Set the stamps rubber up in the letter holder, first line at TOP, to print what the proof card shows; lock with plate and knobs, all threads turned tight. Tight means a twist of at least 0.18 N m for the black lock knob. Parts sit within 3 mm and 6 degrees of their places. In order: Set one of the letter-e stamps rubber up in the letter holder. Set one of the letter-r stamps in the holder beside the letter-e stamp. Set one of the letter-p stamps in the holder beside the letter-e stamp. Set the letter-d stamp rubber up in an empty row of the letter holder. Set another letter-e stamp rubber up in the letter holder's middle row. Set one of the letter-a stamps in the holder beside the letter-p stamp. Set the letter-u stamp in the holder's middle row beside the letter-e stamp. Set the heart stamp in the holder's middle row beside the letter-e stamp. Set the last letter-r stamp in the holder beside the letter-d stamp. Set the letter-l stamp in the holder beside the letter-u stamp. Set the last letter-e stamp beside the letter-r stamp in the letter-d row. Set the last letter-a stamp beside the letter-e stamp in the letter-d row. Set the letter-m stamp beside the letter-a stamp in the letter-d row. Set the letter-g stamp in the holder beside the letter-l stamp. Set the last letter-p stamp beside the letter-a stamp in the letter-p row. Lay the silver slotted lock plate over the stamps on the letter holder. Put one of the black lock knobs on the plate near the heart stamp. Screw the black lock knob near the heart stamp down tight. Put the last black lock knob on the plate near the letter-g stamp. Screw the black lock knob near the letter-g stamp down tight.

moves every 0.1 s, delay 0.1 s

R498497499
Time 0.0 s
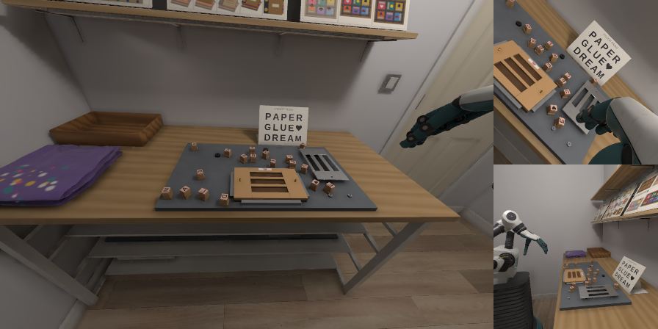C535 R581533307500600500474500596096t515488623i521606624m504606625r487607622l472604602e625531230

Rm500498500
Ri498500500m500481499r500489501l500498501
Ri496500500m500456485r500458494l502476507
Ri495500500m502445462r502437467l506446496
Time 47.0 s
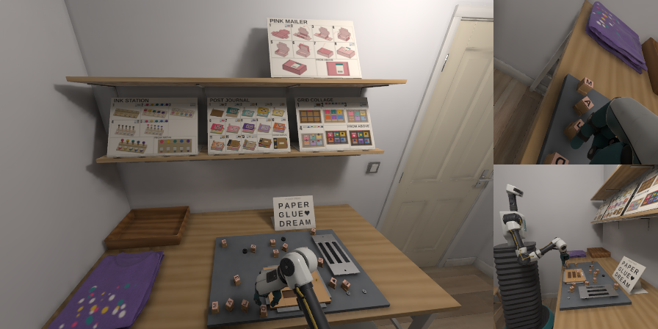C522 R517668344499600500400499506017t515525624i515570626m506543574r490540566l479539559e556643272

hold
hold
R497508501500500499500
R494517502
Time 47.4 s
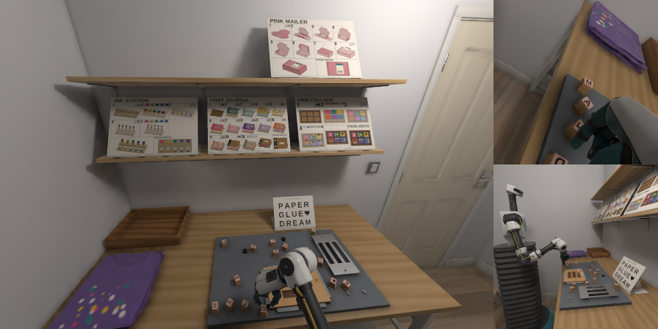C522 R516670345500600500400500506017t515525624i515570626m506543574r490540566l479539559e555643272

R494521502500501500500
R496520502t500504500i500494500
R498515500
R499507499t500504500i500494500
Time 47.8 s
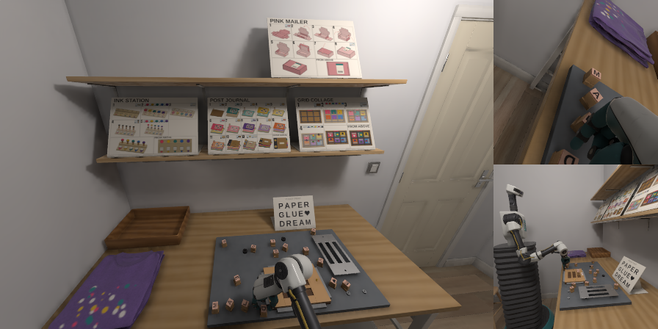C522 R515678345500600500400500507012t515527624i515565626m506543574r490540566l479539559e552644271

R499502499t500504500i500494500
Ri500494500
Rt500501500i501494500
Rt501503499i501495498
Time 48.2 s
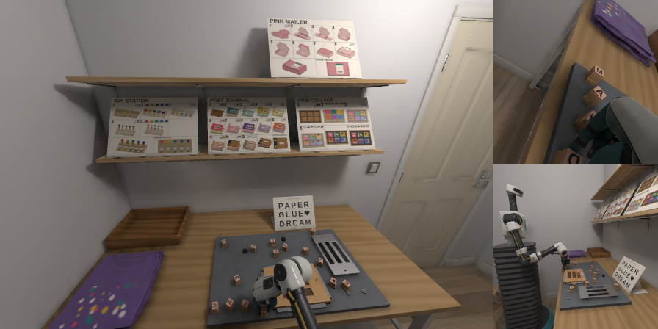C522 R515679345500600500400500507008t515529624i515561626m506543574r490540566l479539559e551644270

R500499500t501509497i502491496m500500497r500501498l500500498
Rt501514496i502488495r500500497l501500497
Rm500500497
Rm500500497r500500497l501501497
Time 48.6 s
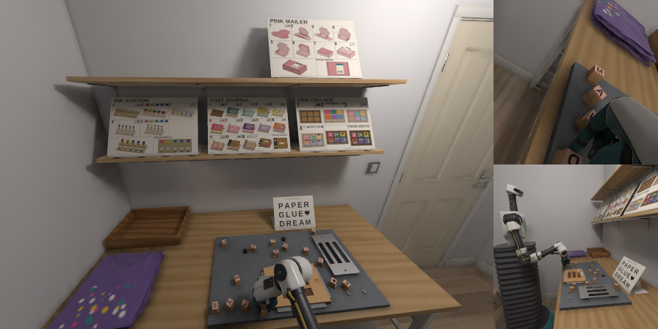C522 R515679346500600500400500507007t515530624i516560625m506544571r490540563l479539557e552644270

R499498499m500500497r500500497
R499497499m500500497l500500498
R499492499m500500497r500500497l500500498
R499485500
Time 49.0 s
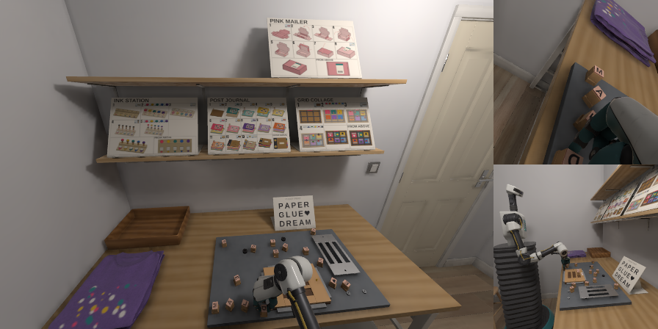C522 R515678345500600500400500507007t515530624i516560625m507544568r490540560l479540554e552644271

R501476501500503500500t502513497m500500497r500501497l500501498
R506468501500507499500
R517470505500516498500m500500497l500501498
R532481510500528498500r499501499
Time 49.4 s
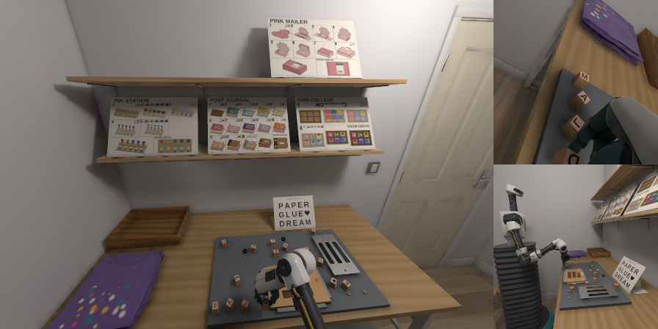C522 R519667347501600500402501519007t515530624i516560625m507544565r490541557l479541552e557643272

R545492515499538498500
R552496517498545498500m500501499r499501499
R554498518498548497500
R555499519498549497500
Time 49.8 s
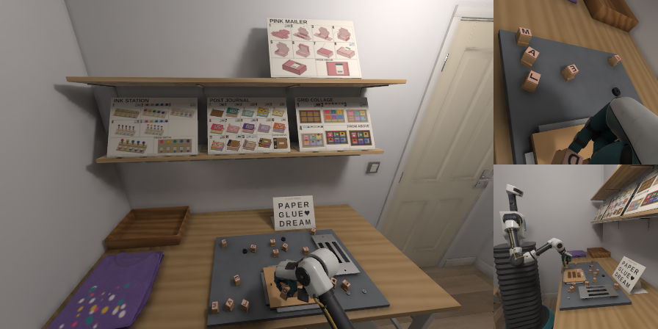C522 R540665354503600495432506573007t515530624i516560625m507545563r490542556l478541551e576638267

R552499518498546498500
R545501515498540498500
R534506512498531498500
R518513507499517499500
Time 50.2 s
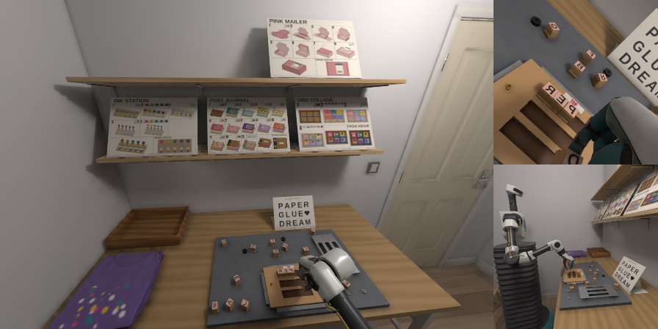C522 R559666361501600490485510598007t515530624i516560625m507545563r490542556l478541551e583634267

R507516502500507499500
R501515500
R499509499
R499503499
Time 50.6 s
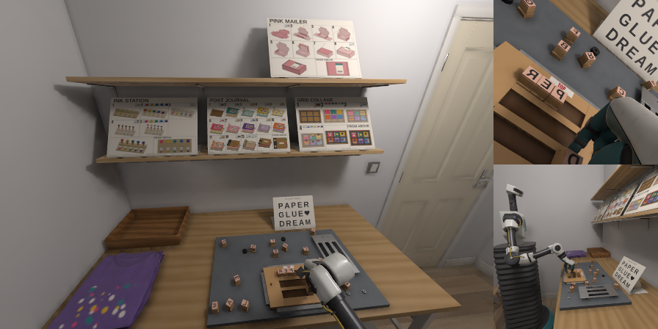C522 R562672362501600490491510599007t515530624i516560625m507545563r490542556l478541551e581636265

hold
hold
R499500500
R499502501
R500503502
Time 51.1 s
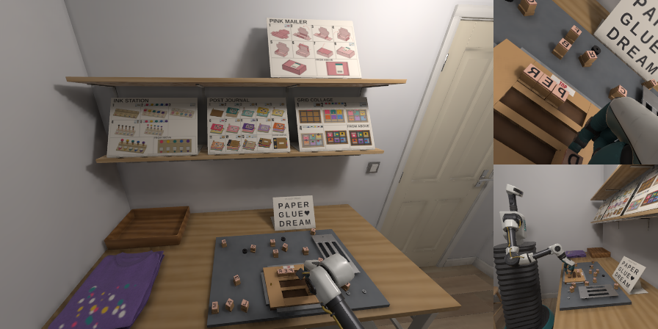C522 R562673362501600490491510599007t515530624i516560625m507545563r490542556l478541551e580636265

R499503502
R499503503
R499503501502499500500
R499502498505499501500
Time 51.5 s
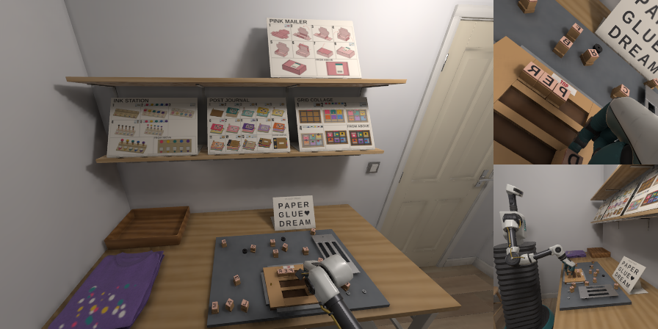C522 R562675363501600491491509599008t516530624i516560625m507545563r490542556l478541551e579637265

R499502497506500501500
R499503497506500500500
R499502498505500500500
hold
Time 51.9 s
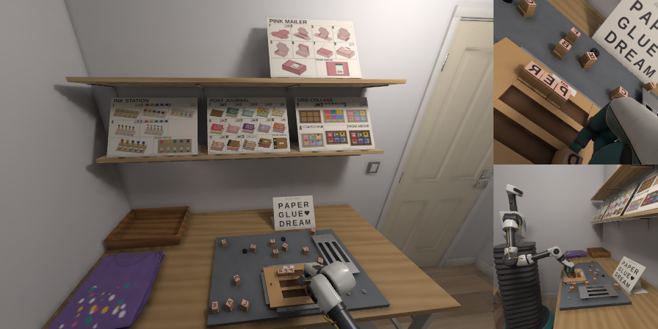C522 R562676362500600499490501599007t516530624i516560625m507545563r490542556l478541551e581637260

hold
hold
hold
R499499499t501508498i501493498
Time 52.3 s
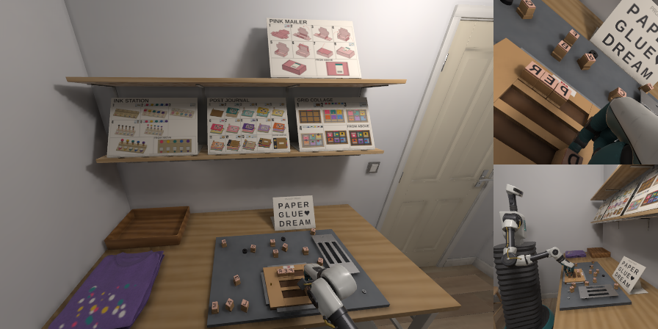C522 R562676362500600500490500600007t516530624i516560625m507545563r490542556l478541551e581637260

Rt500502500i500498500
R499499499t500498500i500501500
Rt500496500i500503500
Rt500496500i500503500
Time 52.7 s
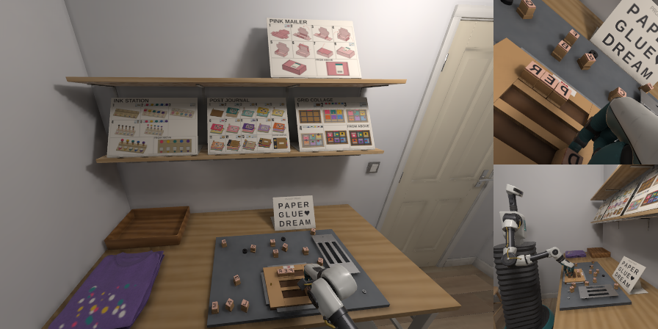C522 R562676362500600500490500600010t515529624i516562626m507545563r490542556l478541551e581637260

R499496499i500503500
R500488499t500499500i500503500m500500502r500499502l500499502
R502481500500502500500t500499500i500504500m500500504r500499506l500498505
R512480503500511500500t500499500i499504500m500500506l500499504
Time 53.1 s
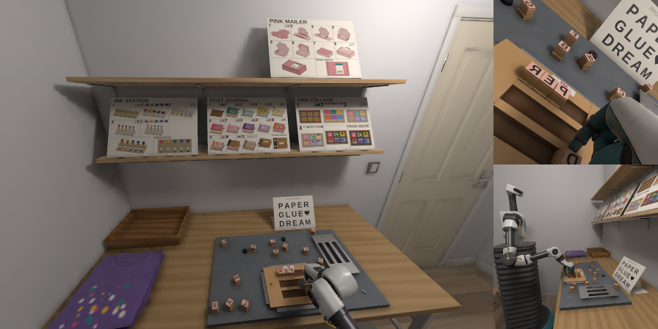C522 R562673362500600500490500600015t515526624i516566626m507545564r490541557l478541552e584635260

R526485505500522500500m500500506
R543491507500536500500r500500502l501500502
R556496508500546500500r500500502
R560498509500549499500m499500502
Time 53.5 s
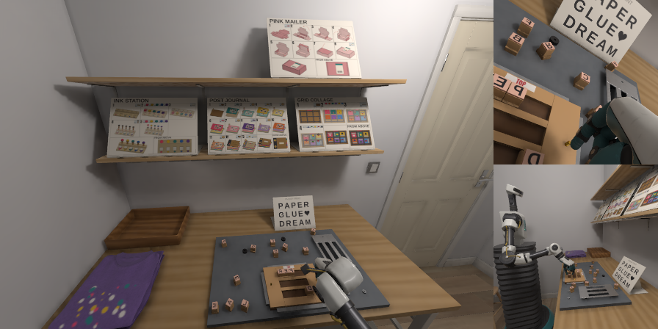C522 R576668364499600500531500595017t515525624i515569626m507545570r490541563l478540556e588632264

R557498509500548499500r500500502l500500502
R542498507500537499500m500500502r500500502
R526498504500524499500m500500502
R512499501500511499500r500499501l501500501
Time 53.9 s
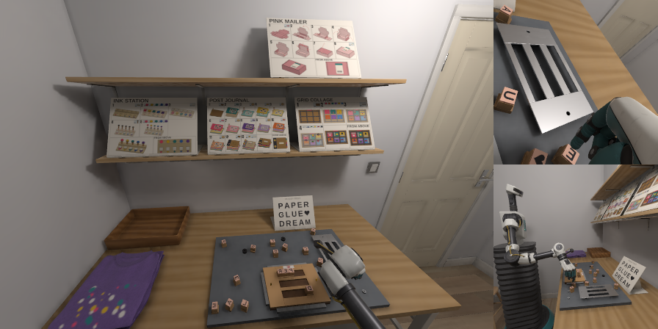C522 R598668368499600500580500560017t515525624i515569626m506544572r490541565l478540558e586630273

hold
Rm500499501
hold
R499500500
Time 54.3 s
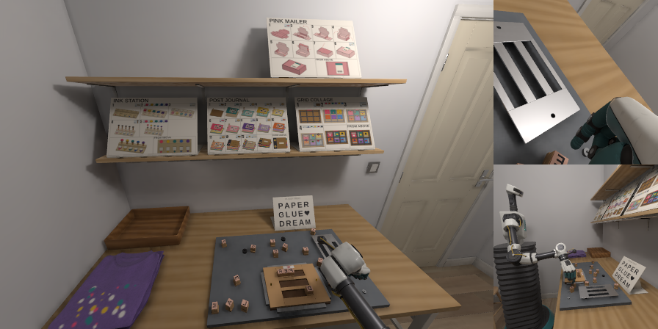C522 R600668368500600500583500555017t515525624i515569626m506544574r490540566l479540559e586630273

R502507501
R504515501
R504519500
R503519499t500505500i500494500
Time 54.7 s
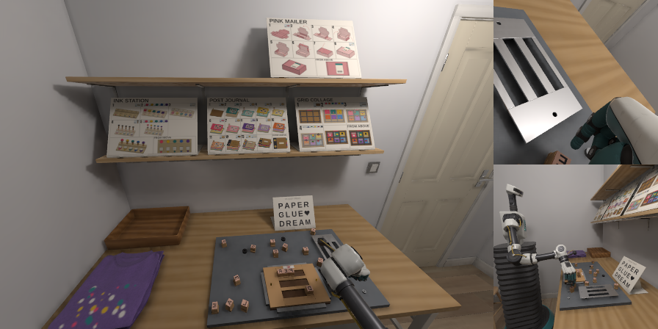C522 R601673368500600500583500555017t515525624i515569626m506543574r490540566l479540559e584632273

R501514499
R499508499t500505500i501494500
R499502500500501500500t500504500i501493500
Rt500504500i501494500
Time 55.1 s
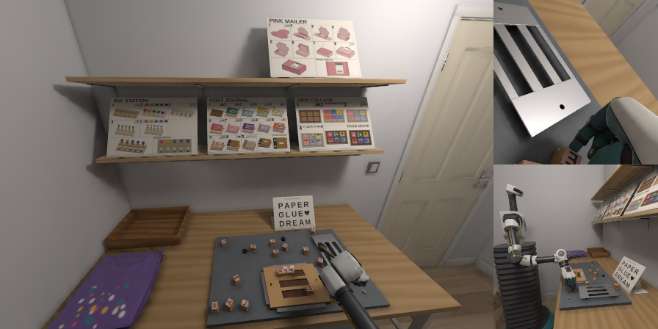C522 R602679368500600500583500555009t515530624i516564626m506543574r490540566l479540559e582633273

Rt500501499i500497499
Rt501507498i501493497m500500499r500500499l500500499
Rt501512496i501489495m500500497r500500497l500500497
Rt501514496i502488496
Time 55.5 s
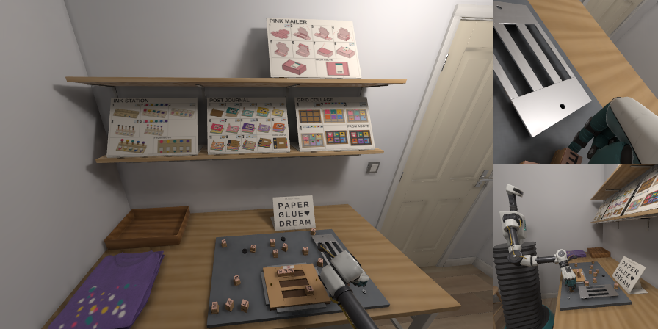C522 R602679368500600500584500555007t515530624i516561625m506543574r490540565l479540559e582633273

Rm500500497r500500497
Rm500500497r500500497l501501498
Rm500500497l501501498
Rm500500497r500500497l500501498
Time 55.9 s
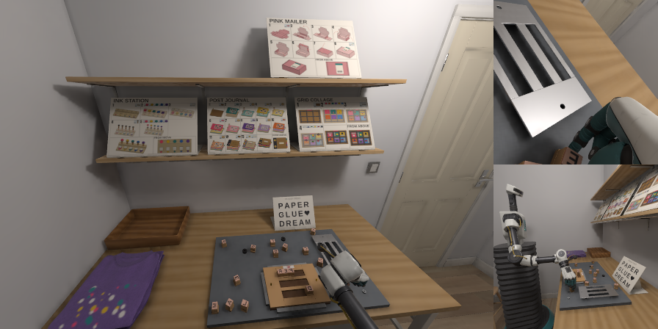C522 R602679368500600500584500555006t515531624i516561625m506544570r490540562l479540555e582633273

R500498499
Rm500500497r500501497l500500498
hold
R499498500m500500497r500501498l500501498
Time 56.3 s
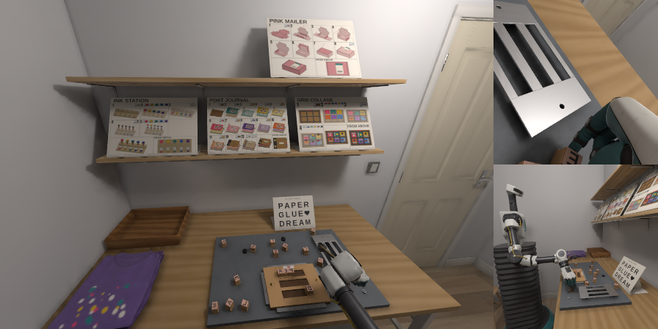C522 R602679368500600500584500555006t515531624i516561625m506544566r490540559l478541553e583633273

R499497500
R499496500
R499492499m500501498r500501499l500500499
R499486499
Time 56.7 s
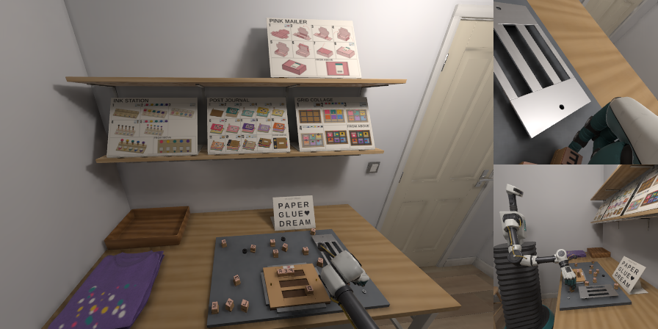C522 R602678368500600500584500555006t515531624i516561625m507544564r490541557l478542552e583632273

R497477499500499500500
R492468500499496500500t502512496r500502499
R482470500499491500500
R467481501499484501500
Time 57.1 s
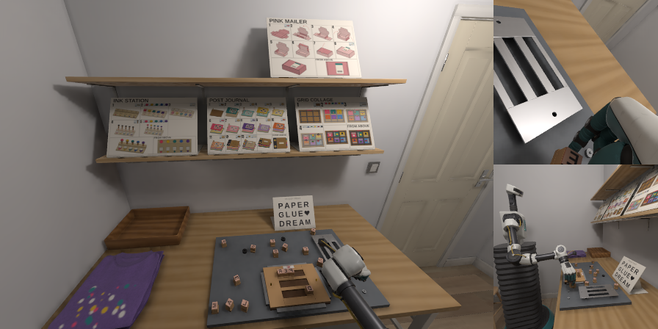C522 R600668368500600500581500558007t515531624i516561625m507545563r490543556l478542551e586630273

R454491501498477502500
R445496502497472502500
R441498502497470502500
R440498502498470502500
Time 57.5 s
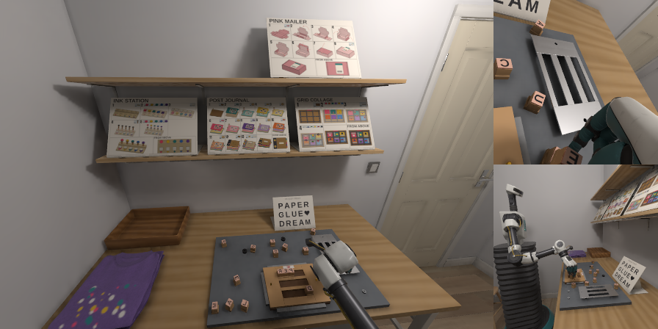C522 R580665369499600496555504583007t516531624i516561625m507545563r490543556l478542551e578635272

R440499503498469502500
R441499502497469501500
R446499502497472501500
R454500501498477501500
